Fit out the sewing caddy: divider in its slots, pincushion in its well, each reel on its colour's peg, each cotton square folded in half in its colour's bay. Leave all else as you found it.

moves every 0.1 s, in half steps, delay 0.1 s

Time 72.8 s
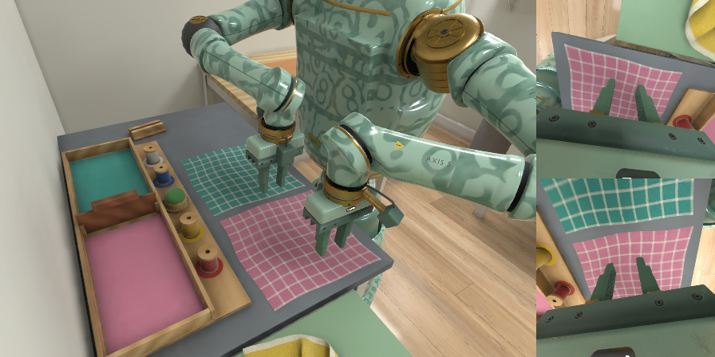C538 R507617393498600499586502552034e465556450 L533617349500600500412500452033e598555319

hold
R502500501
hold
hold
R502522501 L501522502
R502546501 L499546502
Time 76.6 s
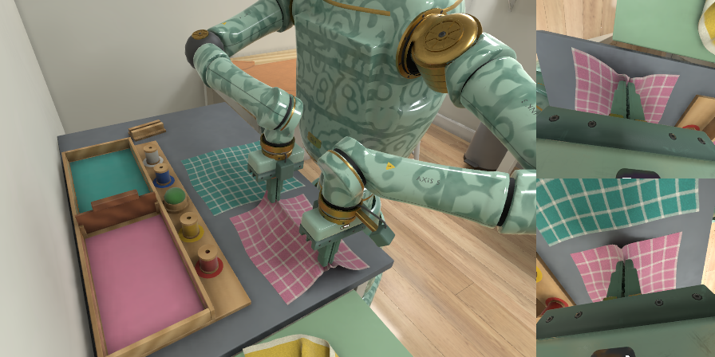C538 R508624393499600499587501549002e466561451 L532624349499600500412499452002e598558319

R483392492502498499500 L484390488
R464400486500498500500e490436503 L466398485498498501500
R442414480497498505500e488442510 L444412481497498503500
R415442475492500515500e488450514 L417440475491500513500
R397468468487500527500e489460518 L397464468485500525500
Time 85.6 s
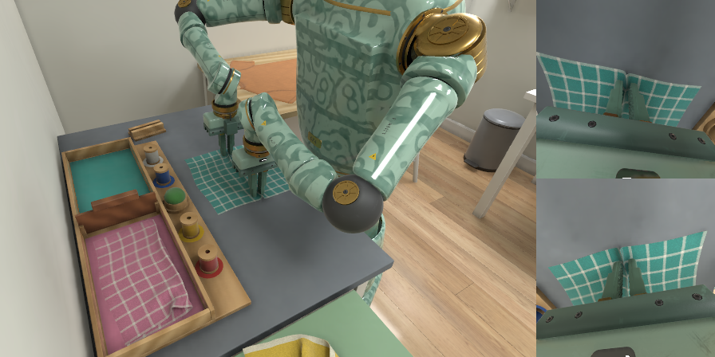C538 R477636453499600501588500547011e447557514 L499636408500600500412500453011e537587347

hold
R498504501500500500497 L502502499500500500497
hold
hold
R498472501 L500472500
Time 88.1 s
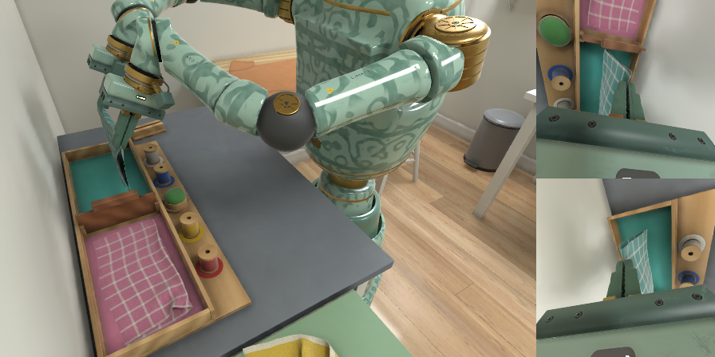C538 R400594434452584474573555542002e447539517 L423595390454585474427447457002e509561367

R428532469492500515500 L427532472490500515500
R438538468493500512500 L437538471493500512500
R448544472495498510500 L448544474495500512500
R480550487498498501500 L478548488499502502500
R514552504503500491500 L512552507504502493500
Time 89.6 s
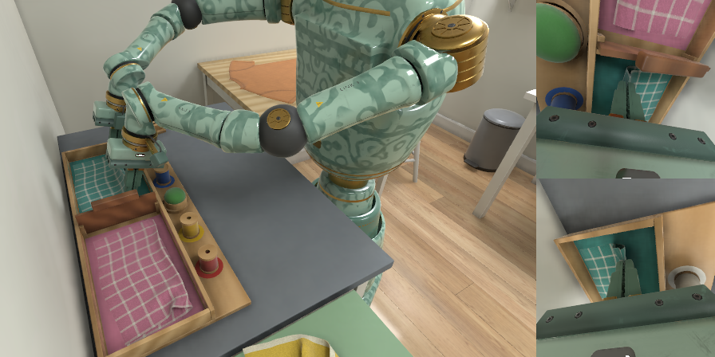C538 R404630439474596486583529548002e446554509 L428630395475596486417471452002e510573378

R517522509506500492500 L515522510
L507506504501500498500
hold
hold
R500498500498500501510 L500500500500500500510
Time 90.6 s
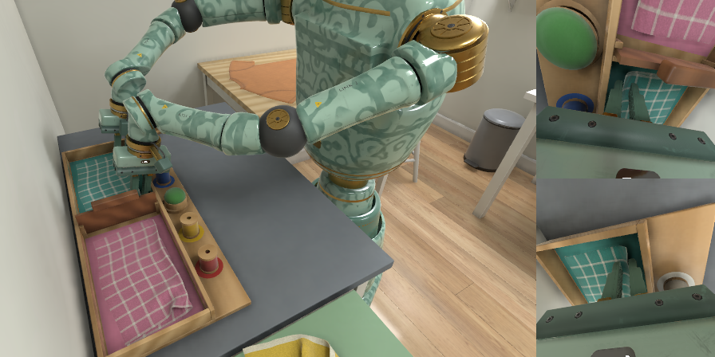C538 R406633440478597488584525548012e446555508 L430633396478597488416475451012e510574379

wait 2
R507482504 L507482502
R513462509500500500505 L514462504500502500504
R519440513 L518440505
R522428518500500500521 L525428505500500500522
R533426534 L545424512
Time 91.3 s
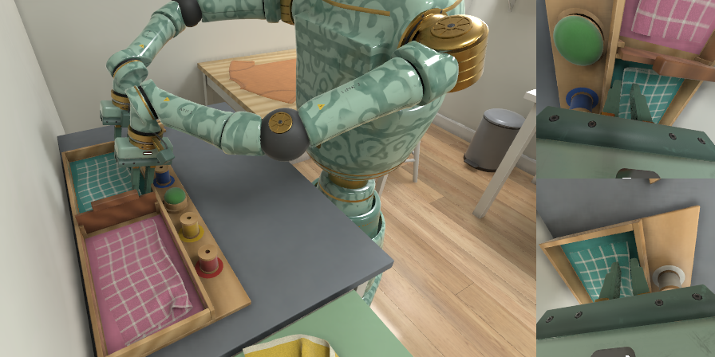C538 R409625441478597488584526548017e446551512 L432626397478597488416475452016e511573374

R548430550500500500521 L570426517500500500521
R558432560e520456573 L582428517
R558432562502500499520 L582432517499500498520
R558436560 L580436518
R555438559501500498511 L579436518499500498511
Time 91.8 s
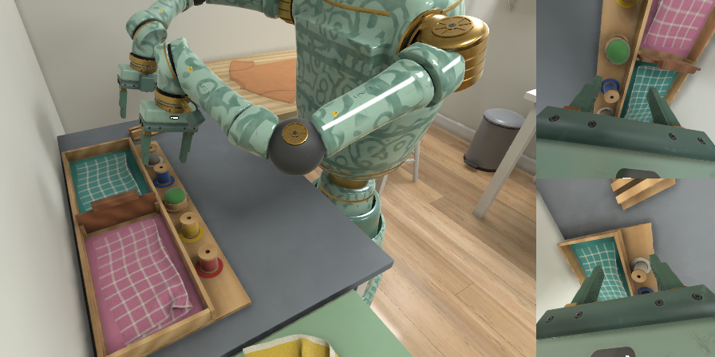C538 R422605456477596487584526548079e452538533 L452605401477597488416475452079e515568359

R545450547 L567448515
R536462535 L552460512
R518480520 L527480507
hold
hold
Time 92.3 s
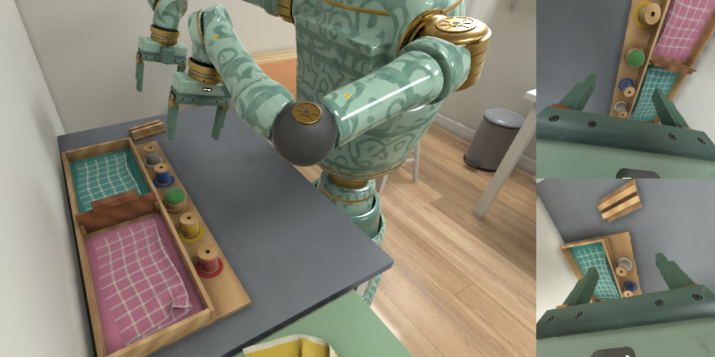C538 R431595465478597488584526548090e457535542 L464595404478597488416475452090e516560353

hold
hold
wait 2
L502498501
hold
hold
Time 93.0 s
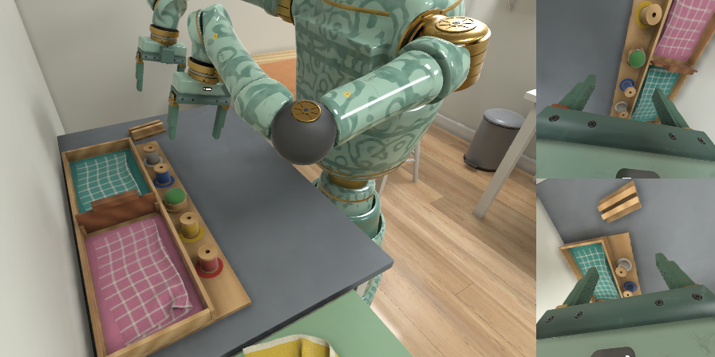C538 R431595465478597488584525548090e457535542 L464595405478597488416475452090e515559353

hold
hold
hold
hold
hold
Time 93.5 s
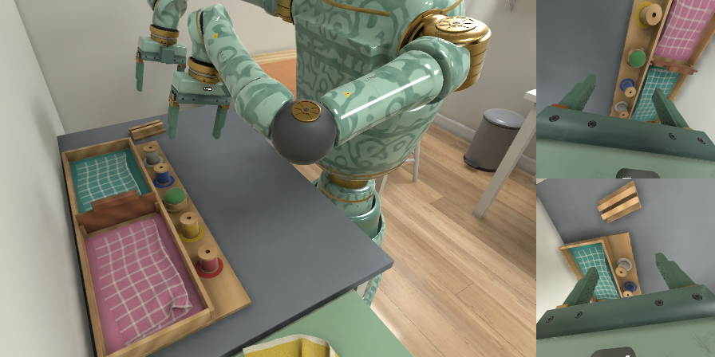C538 R431595465478597488584525548090e457535542 L464595405478597488416475452090e515559353

hold
hold
hold
hold
hold
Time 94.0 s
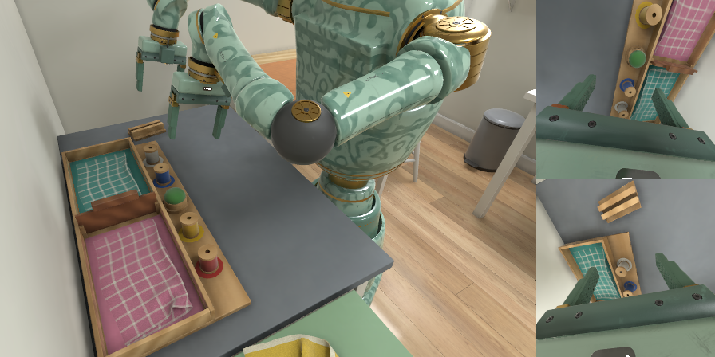C538 R431595465478597488584525548090e457535542 L464595405478597488416475452090e515559353

done
